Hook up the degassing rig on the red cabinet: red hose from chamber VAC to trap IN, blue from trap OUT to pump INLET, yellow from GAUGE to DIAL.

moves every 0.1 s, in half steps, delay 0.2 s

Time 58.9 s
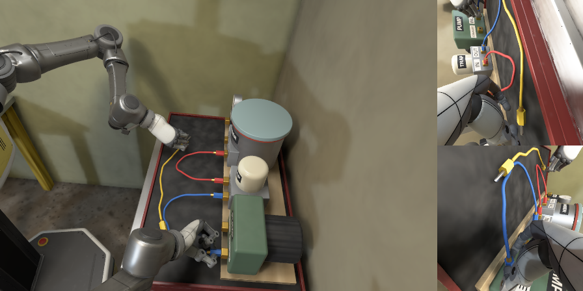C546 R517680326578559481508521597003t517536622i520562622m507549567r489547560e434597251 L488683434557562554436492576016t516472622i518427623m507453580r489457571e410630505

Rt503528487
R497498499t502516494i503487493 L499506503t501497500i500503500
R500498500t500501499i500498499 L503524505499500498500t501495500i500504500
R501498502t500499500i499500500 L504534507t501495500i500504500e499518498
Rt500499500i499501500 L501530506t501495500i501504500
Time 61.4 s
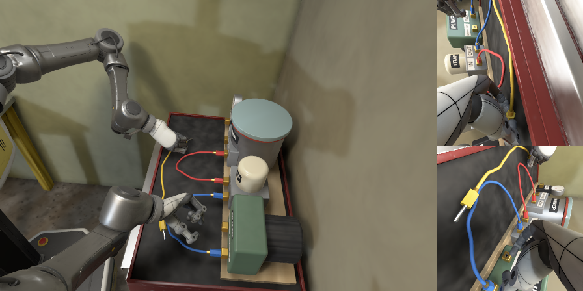C546 R505671342571559461536518592016t516528622i518573623m507547580r489544571e444588270 L489688435557562554436492577002t517462623i519436622m507451568r489453560e409632505

R460516592502540496500e553518647 L505456536504524502500t501487494i502509497m500500499r500500499
R462516591504540495500e540520645 L513470552505530502500t501484493i502512495
R463516590505540497500e528526643 L526482566505534502500t502481491i503515493m500500501
R463516590503540498500e518530637 L541492573505536502500t502479490i503517491m500500501r500500501
R464516587503540498500e505526639 L556498574505536502500t502476488i503520489
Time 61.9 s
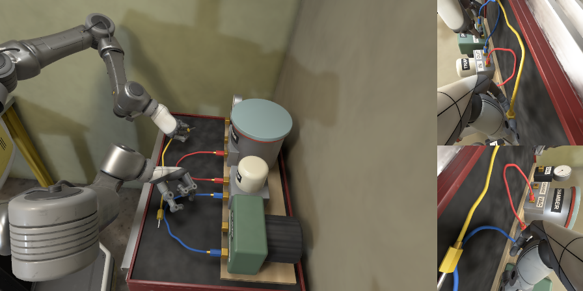C546 R494676364553559440567514573016t516528622i518573623m507547580r489544571e456592306 L491677444566560545452489587003t518462622i519436623m507451566r489453559e397619514

R465516584503540498500e494526636 L562502566505536502500t503474487i502522488
R467514583505540497500e487534624 L564504553505536502500t503473486i502523487
R469514575505538497500 L559504536505536502500t503473485
R474512560503536498500 L548502519505534502500t503473485
R481508543503532498500 L531500510505528502500t503473485
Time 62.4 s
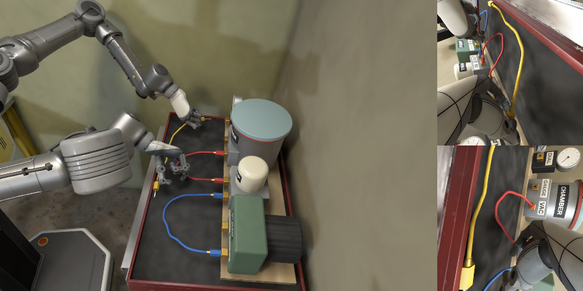C546 R484681389526561426591510540016t516528622i518573623m507547580r489544571e455600339 L509679461577560522486483598002t518462622i520436622m507451567r489453560e398608512

R486504528502522496500e482514554 L515500503505520502500t503474487i503521489
R491500517501512497500e485500538 L504498500503512501500t503477488i502519490
R494498506e492498518 L499498498t502482491i502514494m500500499r500500499
L498498497501500502500t502487494i501509497
Lt502487494
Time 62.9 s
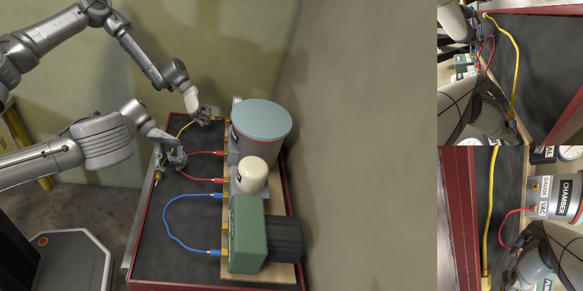C546 R481682396513562423597508523016t516528622i518573623m507547580r489544571e451603351 L514679462580560510502480598002t518462622i520436622m507451567r489453560e404599507

Lt502487495m500500501
hold
hold
hold
L497496495
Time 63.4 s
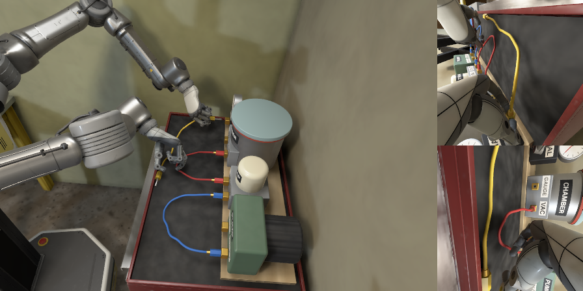C546 R481682396514562423597508524016t516528622i518573623m507547580r489544571e452603351 L514679462579560511502479598003t518462622i519435623m507451567r489453559e405598506

R497498495
hold
hold
hold
L499500498501506497500
L501504497500512496500
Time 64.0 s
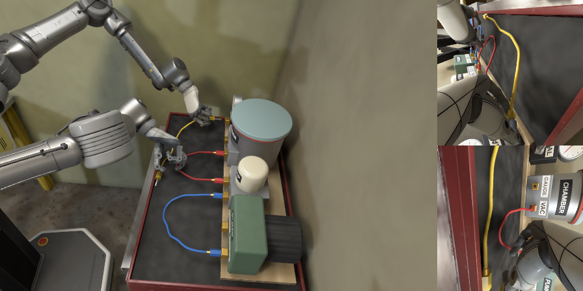C546 R481682396514562423597508524016t516528622i518573623m507547580r489544571e452603351 L514679462579560511502479598003t518462622i519435623m507451567r489453559e405598506

hold
L502500496500504500500
L511498496
L518496495t502487494r500500501
L520496495
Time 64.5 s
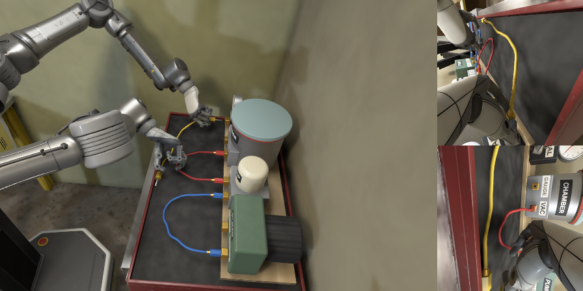C546 R481682396514562423597508524016t516528622i518573623m507547580r489544571e452603351 L516680462580559506508479598003t518462622i519435623m507451567r489453559e406599505

L521496497
L516498496
L508498498
L508498498t502484493i502512495
L510500497t502481492i502515494
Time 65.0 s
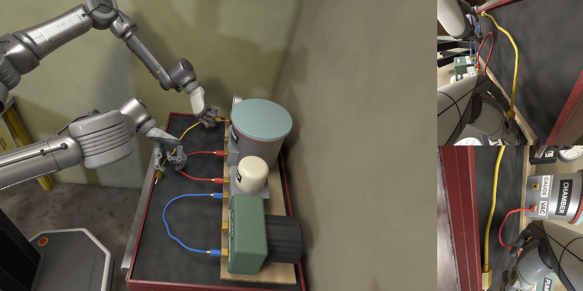C546 R481682396514562423597508524016t516528622i518573623m507547580r489544571e452603351 L520679461580559506508479598003t518462622i519435623m507451567r489453560e410599502

L512500498t503479490i503517492
L511500496t503476488i504519490
L513500495t503474487i504522488
L518500495t504472486i505523487
L520500495t503473487
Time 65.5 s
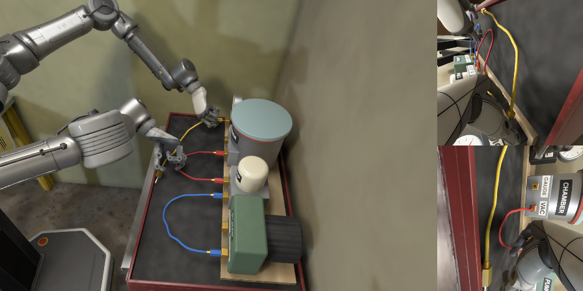C546 R480682396514562423597508524016t516528622i518573623m507547580r489544571e452603351 L522680461580559506508479598002t518462621i519436622m507451567r489453560e412600501

L523500496t504473487i504523488
L520500495t503472486
L516500496t504472486
L514500497t503473488i505524486
L514500497t503473488
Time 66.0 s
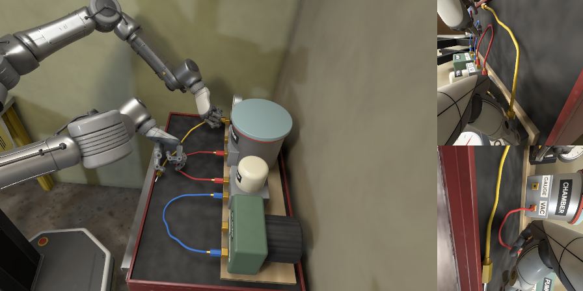C546 R481682396514562423597508524016t516528622i518573623m507547580r489544571e452603351 L525679461580559506507479598003t518462621i519436622m507451567r489453560e415600499

Lt503473488
Lt503473488
L512500498t503473488
L502500499t503473488
L492500498t503473488
L492500498t503473487
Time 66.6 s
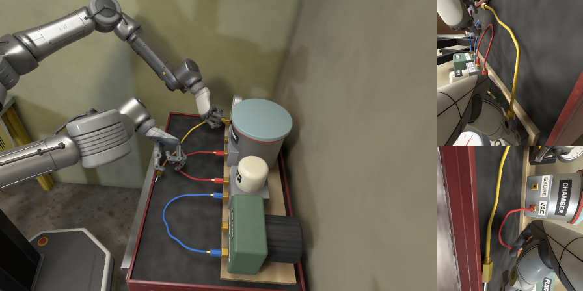C546 R481682396514562423597508524016t516528622i518573623m507547580r489544571e452603351 L525679461580559506507480598003t518463621i519436622m507451567r489453560e414600499

Lt503472487
Lt503472486
Lt503472486
R496498498500502500500t500502500i500499500 Lt502478491i503518490
R493498499501506502500t500501500i499500500e496500509 L496500498t501492497i501507497
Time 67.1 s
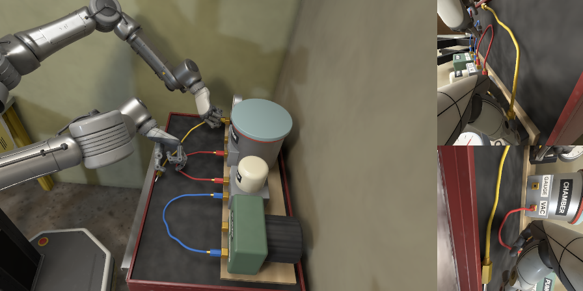C546 R481683396514562423597508524016t516528622i518573623m507547580r489544571e452603351 L525679461581559506507479598003t517463622i519437622m507451567r489453560e414600500

R488498502500510504500t501507498i501493498m500500499r500500499e491494517 L501498497t500501500i499500500
R481498506500518509500t500501500i500499500m499500500r500500501e484490532 L499496498i499499500
R474500510501528511500t500501500i500499500e479492540 L497494499501500497500t500501500i500499500
R471504510502532512500t500508498i501493498m500500499r500500499e478496542 L492488498t500501500
R473508509501532513500t500501501i500500501m500500501r500499500e484514537 L485478497500500500500t499503500i499498500
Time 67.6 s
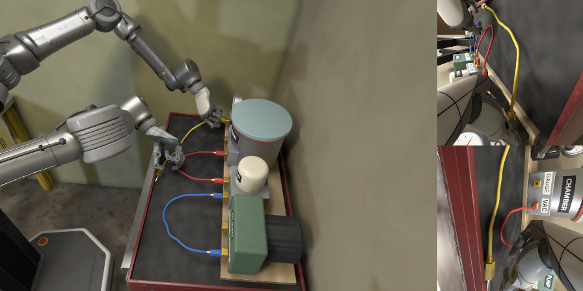C546 R477683397500563422599514510011t517531622i518571623m506547580r489544571e449601356 L525679461581559506507479598006t517464622i519435623m507451567r489453560e413600500

R480512505501532513500t500503500i500497500m500500501e491528528 L472458500t499507500i498494500m500501504r500501503
R488518500501530513500t499496501i499503501r500500501e490528524 L462448506i498492500m500502507r500503507
R496514498501524511500e489518522 L462448519i499495501m500502508r500503507
R499508498501514506500e490510519 L469456534m499501507r500502507
R505504497499506498500 L476462550m499500505
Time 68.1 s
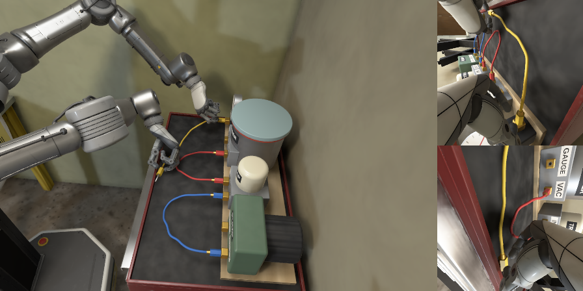C546 R471687399471561426595525484009t517533622i518569623m507547580r489543572e445604363 L518669463581558506507479598015t516471622i518427623m507453574r489456566e406592503

R509502495499502494500 L479468560r500500503e475488512
R515500494499500489500 L480472566m500500502e473502517
R518500492498500485500 L482474565e474510519
R523500492499500487500 L483476555e479510516
R523500492500500491500 L486480545e485512513
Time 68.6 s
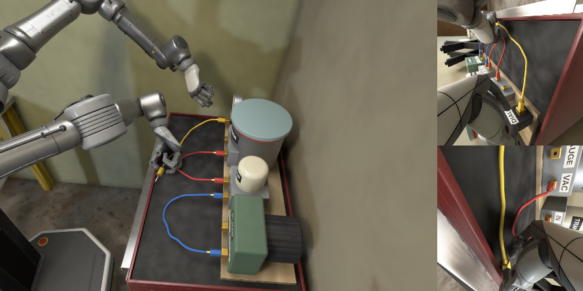C546 R475688398473562426596519480011t517531622i518570623m507547580r489544572e444605365 L513662479581558506507479598015t516472622i517427624m506454580r489457571e397588508

R518500492499500494500 L489486529e492512509
R512500493t500501500 L494490517e498512505
R506500494 Le504510502
hold
hold
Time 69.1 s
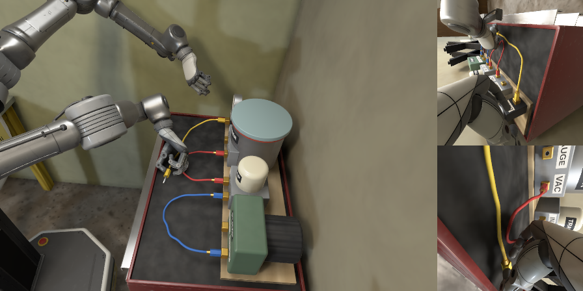C546 R480688397476563426597514480011t517531622i518570623m507547580r489544572e445606365 L511659487581559506508479598015t516472622i517427624m506454580r489457571e393590510

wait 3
Rt500501500
L498496497
hold
hold
L498498497
Ri500499500
R493504499500498496500i500496501
R488508500499496494500
R490506499500496496500i501495500
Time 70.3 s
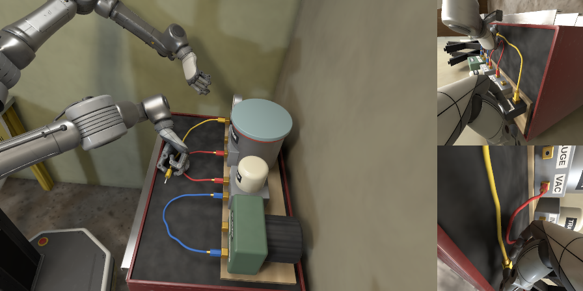C546 R480688397476563426597514480010t517532622i518569623m507547580r489544572e444606365 L511659487581559506507479598015t516472622i517427624m506454580r489457571e393590510

Ri501494500
R494508497
Ri501494499
Ri501493499
hold
hold
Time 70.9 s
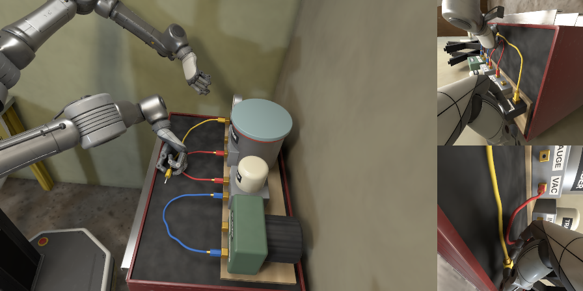C546 R479688397480563425598510482008t517532622i518567625m507547580r489544572e444605366 L511659486581559506507479598015t516472622i517427624m506454580r489457571e393590510

R494508497499500503500i501493499
hold
hold
R494504497i501493499
R495502496
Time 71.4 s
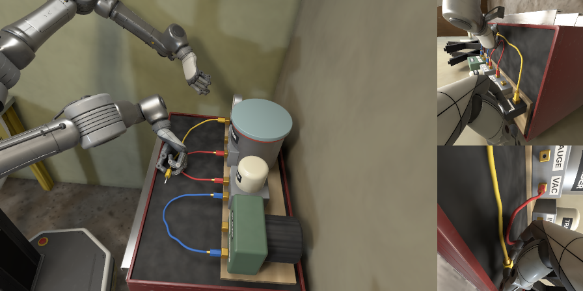C546 R479688398480563425598510482007t517532622i518564625m507547580r489544572e444605366 L511659487581559506507479598015t516472622i517427624m506454580r489457571e393590510

Rt500505499i501494497
Rt502517495i503485491m500500497r500500497
Rt503527489i505476484
Rt503529487i506474482m500500496r500500497
Rt503529487m500500497r500500497
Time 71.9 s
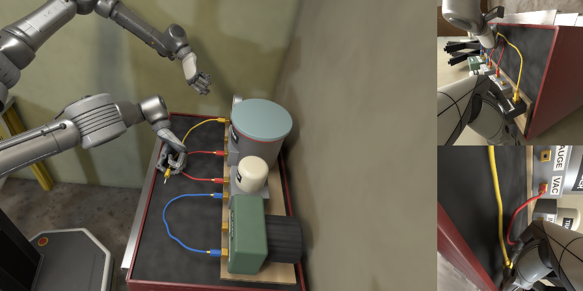C546 R479688397479563425598511482004t517533622i519560624m507547578r489544570e444605366 L511659487581559506507479598015t516472622i517427624m506454580r489457571e393590510

Rt503529487m500500497r500500497
R498500497t503529487m500500497r500500497
R498492497t503529487m500500497r500501497
R496480498t503529487m500500497r500501497
R498460501500494500500t503527489i505476484m500500497r500501497
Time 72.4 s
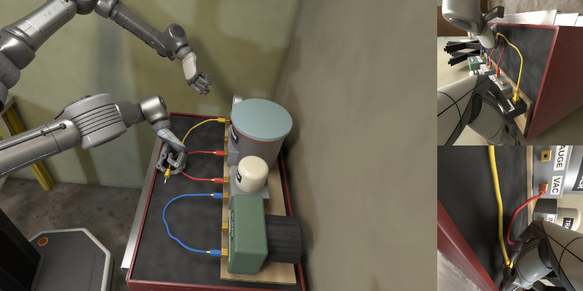C546 R479688397479563425598511482004t517533622i519560624m507547573r489544565e444605365 L511659487581559506507479598015t516472622i517427624m506454580r489457571e393590510

R500448504500488500500t502522491i504480488m500500497r500501497
R504452511500478500500t502516494i503485492m500500497r500501497
R510466517498470501500t501513495i502487493m500501498r500501498
R515480526497464502500t501513495r500502499e491486508
R519490533498462501500t501513495m500501499r500501500e491490508
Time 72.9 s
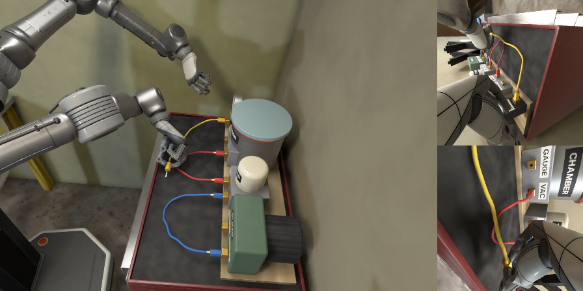C546 R480678399488563423599511494003t517534622i520560624m507547568r489546560e444597364 L511659487581559506507479598015t516472622i517427624m506454580r489457571e393590510

R521494537498460501500t501516494i503485492m500501500
R520496535499460503500t502519493i504482490
R520496535499460503500t502522491i504480487
R521494534501460502500t503525489i505477485
R521494534501460502500t503527488i506475483
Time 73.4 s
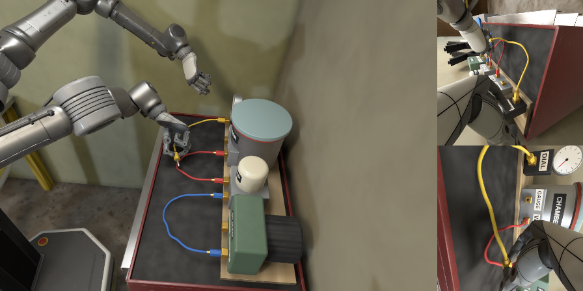C546 R487676409514561422595514528004t517534622i519560624m507549567r489547560e442594364 L511659487581559506507479598015t516472622i517427624m506454580r489457571e393590510

R521494534498460501500t503528487i505474482
R521494534498460501500t503528487i506474482e502496495
R521494534501462502500t503528487e504496491
R523494533501462502500t503528487e507498487
R522494531499460503500t503528487
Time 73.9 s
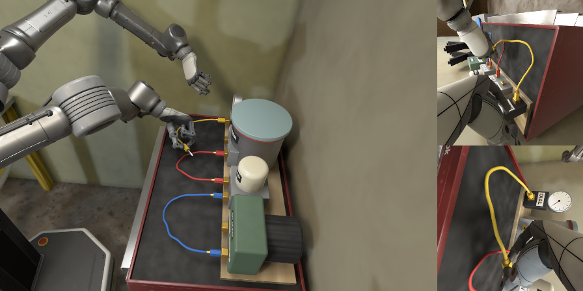C546 R494675419540560431579516560004t517534622i519560623m507549568r489547560e443592362 L511659487581559506507479598015t516472622i517427624m506454580r489457571e393590510

R522494531499460503500t503528487
R525494532501460502500t503528487
R527496531501460502500t503528487
R529502527501460502500t503528487
R531508519499460503500t503528487
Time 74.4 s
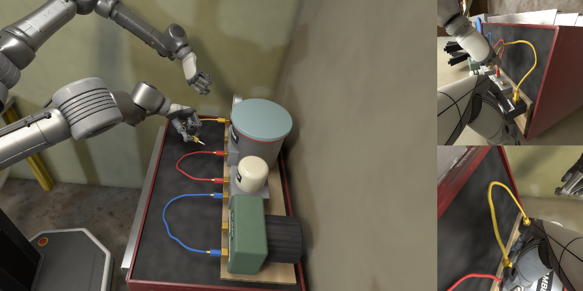C546 R502674430561560448552518583004t517534622i519560623m507549568r489547560e446592357 L511659487581559506507479598015t516472622i517427624m506454580r489457571e393590510

R534514511499460503500t503528487e519520473
R530518504501462502500t503528487
R527518499501464502500t503528487
R518514495501472502500t503528487
R509508492501482502500t503528487
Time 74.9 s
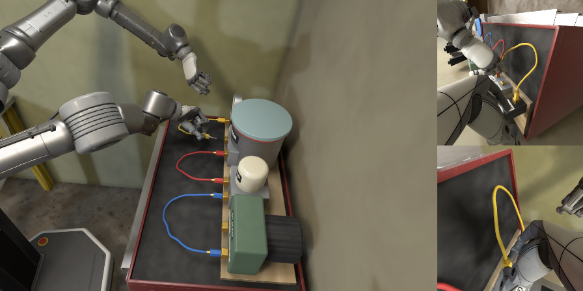C546 R510677435574561472520520596004t517534622i519560623m507549568r489547560e451597349 L511659487581559506507479598015t516472622i517427624m506454580r489457571e393590510

R503504494t502526488i505476484
R500500496500498500500t502521491i504480488m500500499r500500499
Rt501515494i503485492m500501498r500501499
Rt501513495i502487493m500500499
Rt501513495
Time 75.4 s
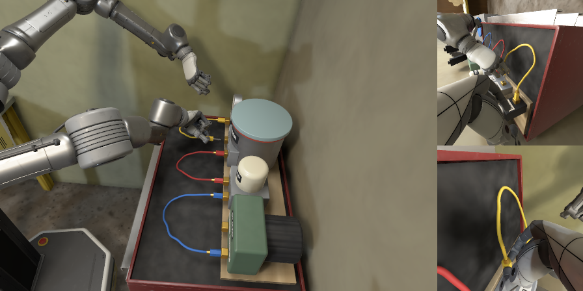C546 R513679435577561480509521597004t517534622i519560624m507549567r489547559e452598346 L511659487581559506507479598015t516472622i517427624m506454580r489457571e393590510

R502496496501500497500t501514495m500499501r500499501
R507496496500502496500t501514495m500500501
R513496495t501514495
R519496496t501514495
R522496494502500499500t501514495
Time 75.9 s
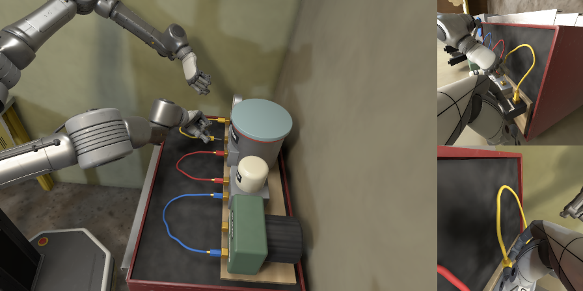C546 R514679435577560479510521597004t517534622i519560623m507549567r489547560e453599346 L511659486581559506507479598015t516472622i517427624m506454580r489457571e393590510

R520498495t501514495
R516498496t501514495
R510500497t501514495
R510500497t501516494i503485491
R511500496t501519493i504482490
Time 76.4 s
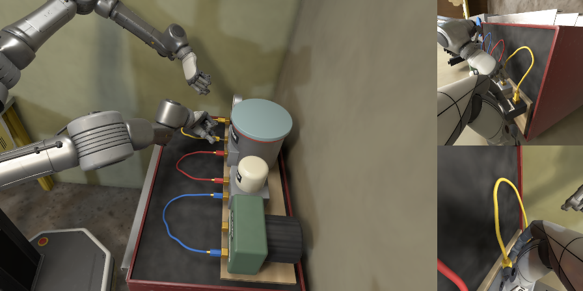C546 R519679435578560480510520597004t517534622i519560623m507549567r489547560e453601346 L511658487581559506507479598015t516472622i517427624m506454580r489457571e393590510

R516500496t502522491i504480488
R516500496t502525490i503478486
R516500496t502528489i505477485
R520500495t503529488i506476484
R522502494t503530487i505476484
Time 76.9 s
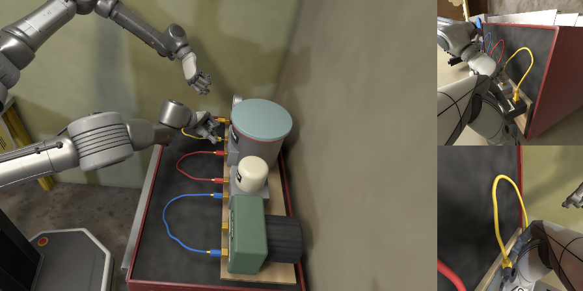C546 R521679435578560480510520597004t517533622i520559623m507549567r489547560e453602347 L511658487581559506507479598015t516472622i517427624m506454580r489457571e393590510

R524502493t503529488e495504512
R524506493t503529488i505477485e496508514
R522508494t503530487e499514510
R517508493t503529487i505478485e502516503
Rt503530488
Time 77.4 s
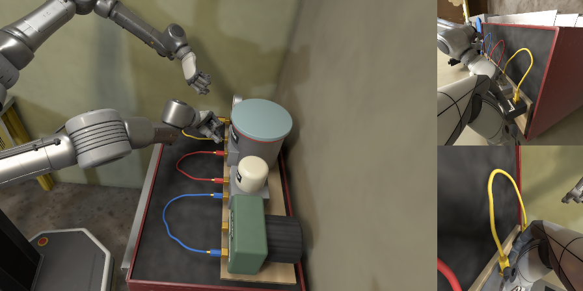C546 R524678435578559480510520597003t517533622i520557622m507549567r489547560e452601348 L510658487581559506507479598015t516472622i517427624m506454580r489457571e394590510

Rt503529488
Rt503529488
R510508494t502523492i504482489
R505504497t500508498i501494497
R499500498t500499500i500501500
R496498498
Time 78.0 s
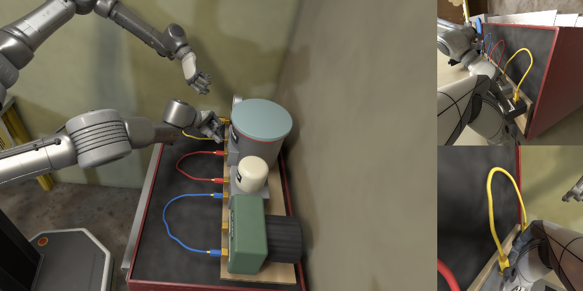C546 R524678435578560479510520597004t517533622i520557622m507549567r489547560e452601348 L511658486581559506507479598015t516472622i517427624m506454580r489457571e394590510

R492500498t500499500i500502500
R476502495t500499500
R463504491t499497500i499503500
R462504489t499494500i499509501m500499504r500499503
R469504490i498513501m500498507r500499505
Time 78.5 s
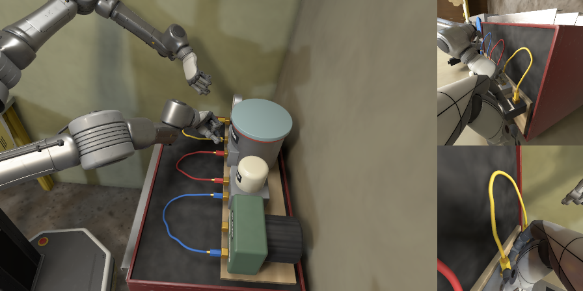C546 R520679434578560480510520597009t516530622i519562622m507549567r489546560e453600346 L511659487581559506507479598015t516472622i517427624m506454580r489457571e393590510

R483502494t500498500m500498508r500499506
R492500498t500501500i499504500m500499507r500499506
R496500498t500502500m500500505r500499505
Rt500503500i500499500m500501504r500499504
Rt500503500
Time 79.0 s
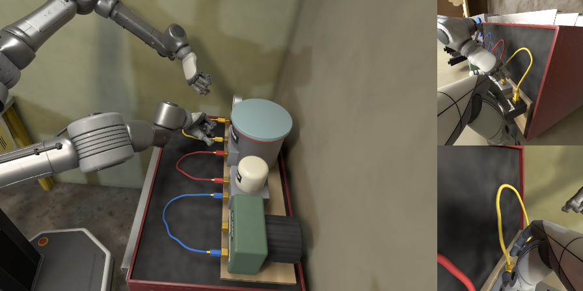C546 R517680433578560480510520597016t516527622i518572623m507546578r489544569e453600345 L511659487581559506507479598015t516472622i517427624m506454580r489457571e393590510

Rm500500501
hold
R498498497
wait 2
Rt500503500i500497500
Rt501505500i501496500
R498496497i501496500
Rt501505500i501496500
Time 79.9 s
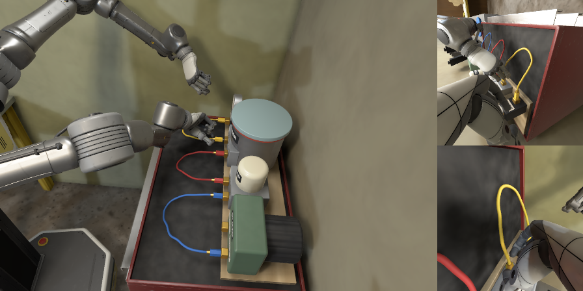C546 R517680433578560480510520597010t517532622i518570623m507547580r489544571e453600345 L511659487581559506507479598015t516472622i517427624m506454580r489457571e393590510

Rt501504500i500496500
Rt501505500i500496500
Rt501504500i500496500
Rt500504500i500496500
R499498498t500499500i500496500
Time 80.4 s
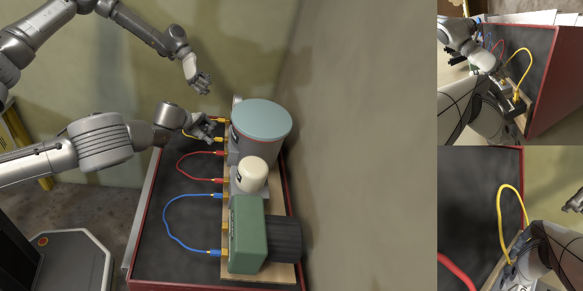C546 R517679433578560480510520597000t518539622i519563623m507547580r489544571e453600345 L511659487581559506507479598015t516472622i517427624m506454580r489457571e393590510

R501498497t500499500i501496500
R502498496t501505498i501496498
R504498495t502517494i503487492m500500498r500500498
R507498496t503526488i504479485m500500496r500500497
R511498496t503528486i504475483r500500497
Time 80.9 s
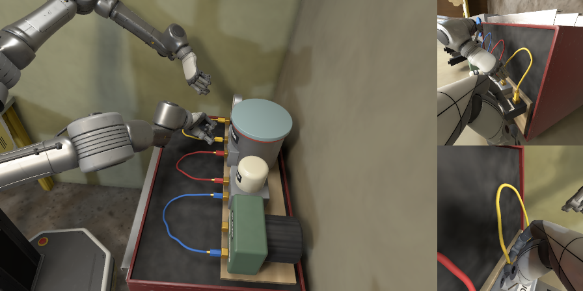C546 R517679433578560480510520597000t518540622i521561623m507547579r489544570e453600345 L511659487581559506507479598015t516472622i517427624m506454580r489457571e393590510

R514500497t503528486m500500497r500500497
R519500496t503528486m500500497r500500497
R519500496t503528486m500500497r500500497
R520500495t503528486i504476483m500500497r500501497
Rt503529486m500500497r500501497
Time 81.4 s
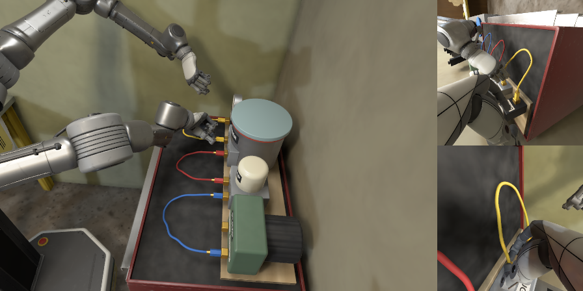C546 R519679433578560480510520597000t518540622i520560623m507547574r489544565e453601345 L510658487581559506507479598015t516472622i517427624m506454580r489457571e393590510

R516498496499502498500t503529486m500500497r500501497
Rt503529486m500500497
Rt503529486m500501498r500501498
R513498495500500500500t503529487m500501498
R504498495t503529487m500502499r500501499
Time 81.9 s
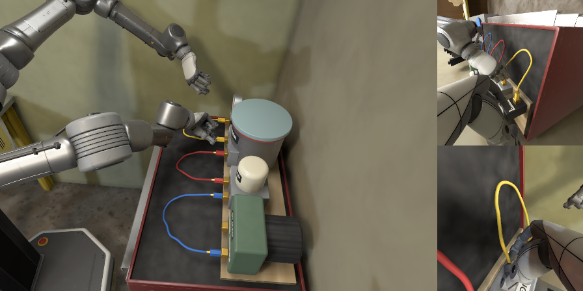C546 R519679433578559479510521597000t518539621i520560623m507547569r489546560e453601346 L510658486581559506507479598015t516472622i517427624m506454580r489457571e394590510

R495498496t503529486m500501499e498496504
R494498497t503529486e497496506
R494498497t504529486i505475483
Rt504529486
Rt504529485
Rt504528485
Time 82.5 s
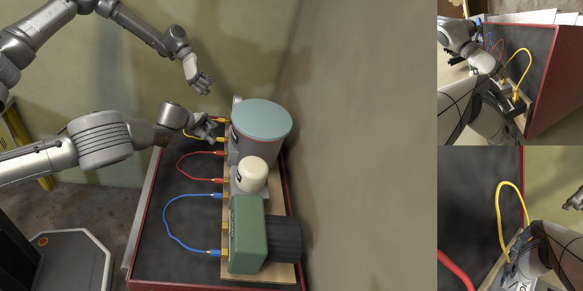C546 R518679433578559479511521597000t518541623i519561624m507549568r489546560e453600346 L511659487581559506507479598015t516472622i517427624m506454580r489457571e393590510

R501498497t502519490i504483488m500499503r500499503
R502498496t499499497i500501497m500498508r500499506
Rt497485499i498515499r500498509
R498494497t497482500i498518501r500498508
R490486499m500500502
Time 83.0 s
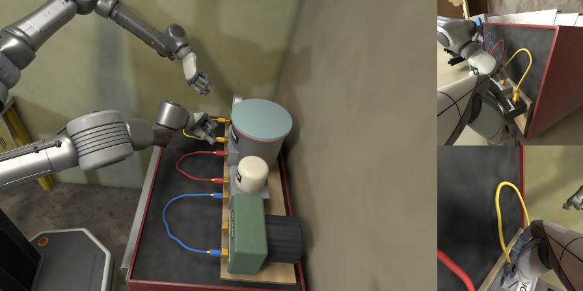C546 R519679433578560479510521597000t518540621i519562622m507547573r489545565e453600346 L511659487581559506507479598015t516472622i517427624m506454580r489457571e393590510

R482476501t499494501i499505501m500500505
R466460501t500499500
R452446500t500501500i500499500
R441442492
R434450485e483442491
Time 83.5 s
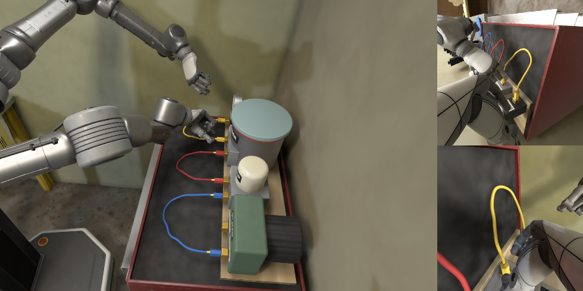C546 R513672434578559479510520597023t515523622i517578624m507547580r489543571e452592344 L511659487581559506507479598015t516472622i517427624m506454580r489457571e393590510

R435460479
R443470480
R461480483
R475490489
R487494493
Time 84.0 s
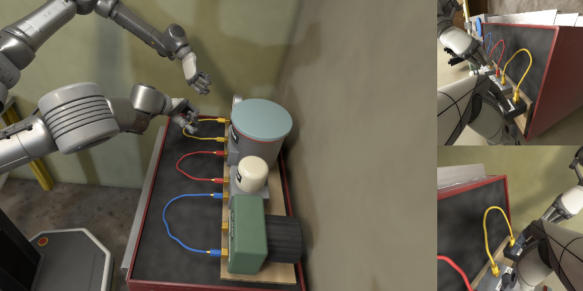C546 R499663430578559479510520597022t515524622i517578624m507547580r489543571e449580340 L511659487581559506507479598015t516472622i517427624m506454580r489457571e393590510

hold
hold
hold
hold
hold
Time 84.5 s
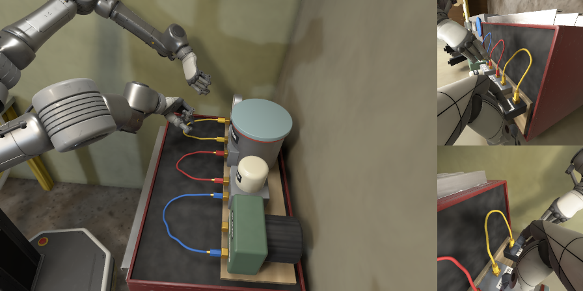C546 R497662429578559479510521597022t515524622i517578624m507547580r489543571e448579340 L511659487581559506507479598015t516472622i517427624m506454580r489457571e393590510

hold
hold
hold
hold
hold
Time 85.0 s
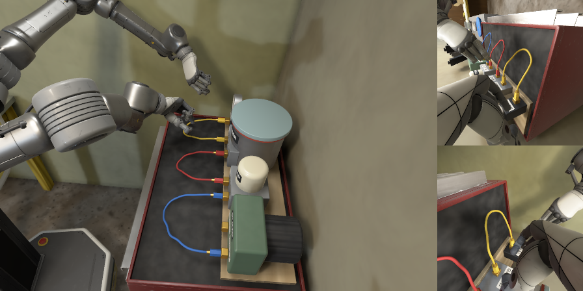C546 R497662429578559479510521597022t515524622i517578624m507547580r489543571e448579340 L511659487581559506507479598015t516472622i517427624m506454580r489457571e393590510

done
